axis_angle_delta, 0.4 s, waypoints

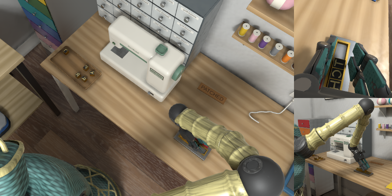R 547 -457 64, -15 -67 -73, -98 21 0, 34. Camera 176 -281 1286, 36 11 -93, 44 -90 6

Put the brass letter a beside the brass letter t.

position: 0.7 3.7 2.3; rotation: 0.02 0.00 1.00 7.4
